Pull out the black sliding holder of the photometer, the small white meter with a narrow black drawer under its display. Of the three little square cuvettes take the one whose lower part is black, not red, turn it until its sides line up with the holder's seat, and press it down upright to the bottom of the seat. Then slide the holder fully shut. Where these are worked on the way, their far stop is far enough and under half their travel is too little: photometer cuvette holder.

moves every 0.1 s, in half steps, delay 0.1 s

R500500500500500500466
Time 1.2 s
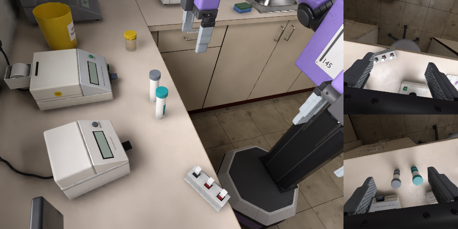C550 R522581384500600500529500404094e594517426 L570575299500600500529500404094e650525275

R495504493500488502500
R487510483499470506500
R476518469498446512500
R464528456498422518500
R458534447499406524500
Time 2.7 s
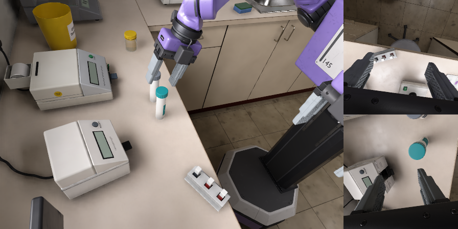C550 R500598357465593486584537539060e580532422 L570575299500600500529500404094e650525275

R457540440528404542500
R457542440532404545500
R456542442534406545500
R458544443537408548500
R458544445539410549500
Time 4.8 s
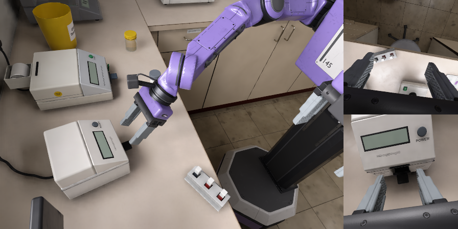C550 R481624333443577470453500588056e571564407 L570575299500600500529500404094e650525275

R495586497
R498564498
R500536500
hold
hold
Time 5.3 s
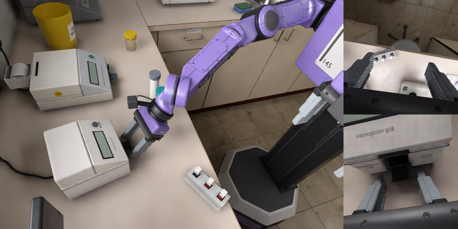C550 R480638332443577470453500588056e572576403 L570575299500600500529500404094e650525275

hold
R500500500500500500460
R500500500500500500460
R500500500500500500460
R500500500500500500473
hold
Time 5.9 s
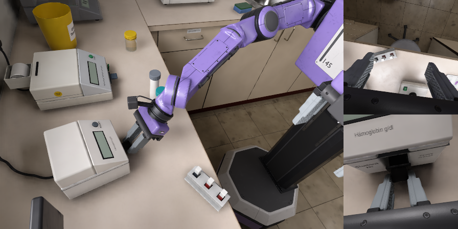C550 R480638332443577470453500588027e572576403 L570575299500600500529500404094e650525275

R515498507e486470520
R535500517
R559500532
R575500541
R575500543
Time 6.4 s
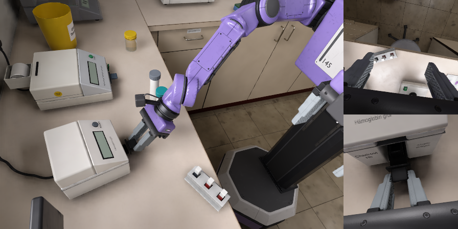C550 R486638335442576469453500588027e570567408 L569575299500600500529500404094e650525275

R562500537
R542500525
hold
hold
R504500503
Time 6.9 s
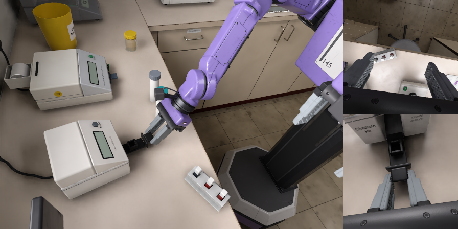C550 R496638340443576469453500588027e573551410 L570575299500600500529500404094e650525275

hold
hold
R504500503502500498517
hold
hold
R500500500500500500500
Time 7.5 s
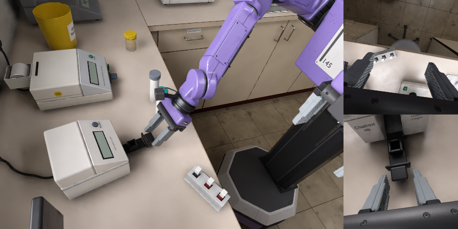C550 R496638341443577470453500588044e573551411 L570575299500600500529500404094e650525275

R500496500
R500476500
R502450498500498500500
R512428492500492500500
R528422483500486500500
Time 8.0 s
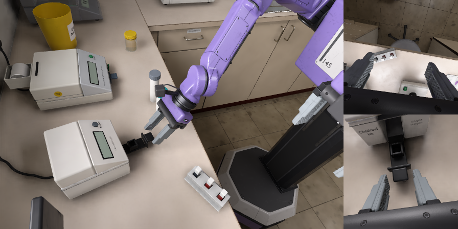C550 R496634340443576469453500588044e574549412 L569575299500600500529500404094e650525275

R560440465500480500500
R588462446500478500484e525458499
R614486431500476500500e533462478
R625498423500476500500
R627506425500478500500
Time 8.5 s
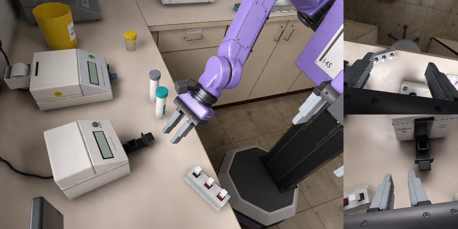C550 R511624331448576462441500580028e577540414 L570575299500600500529500404094e650525275

R620508430500480498500
R597506444500484498500
R571504459500486498500
R541502478500492500500
R520502490
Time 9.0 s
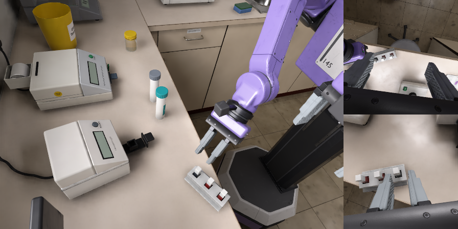C550 R532625318454577456431500572028e586535405 L570575299500600500529500404094e650525275

R505500497
hold
hold
R489512492
R480524486
R476534479
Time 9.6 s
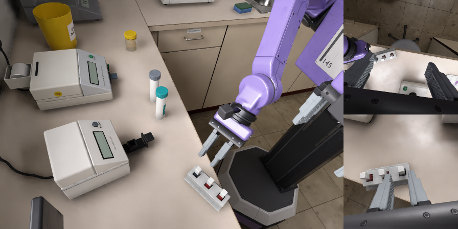C550 R533626316454576455430500572028e587535404 L570575299500600500529500404094e650525275

R476538479
R480534480
R483530482
R488520487
hold
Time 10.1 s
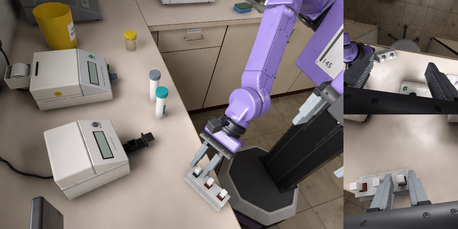C550 R528633312454577455430500572028e583544400 L570575299500600500529500404094e650525275

hold
hold
hold
R500498500500500500472
hold
hold
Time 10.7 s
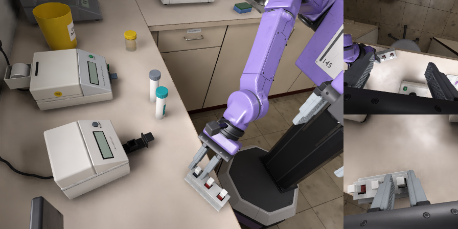C550 R528634312454577455430500572013e582545400 L570575299500600500529500404094e650525275

hold
R502488502
R502464502
R495438503500504500500
R484416507500508500500
R459420520500514500500
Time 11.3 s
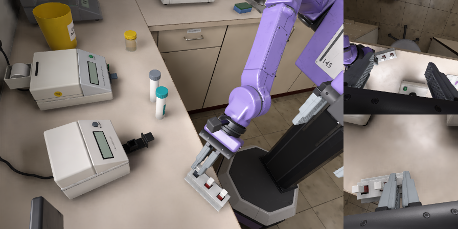C550 R527630312454576455430500572011e583543401 L570575299500600500529500404094e650525275

R422440535500518500500
R386468553500522500500
R357488563500524500500
R343500571500524500500
R343510573500524500500
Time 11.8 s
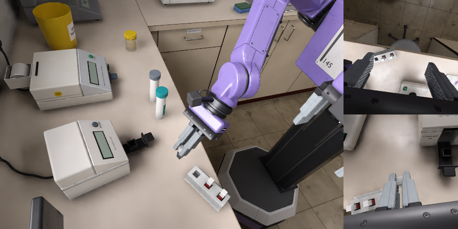C550 R511618320449577462440500580011e578544408 L570575299500600500529500404094e650525275

R360514566500520502500
R390516552500516502500
R428512533500512502500
R462508515
hold
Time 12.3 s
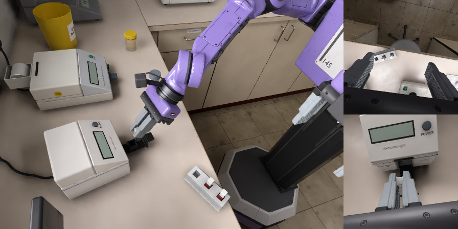C550 R485621333444577469452500588011e571559410 L569575299500600500529500404094e650525275

hold
hold
hold
R496510497
R491522496
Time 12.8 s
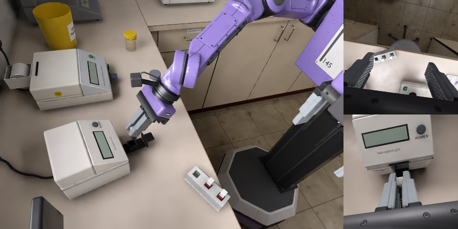C550 R483621333443577470453500588011e571561409 L570575299500600500529500404094e650525275

R491532494
R493534496
R498534498
R500532500
R500526500
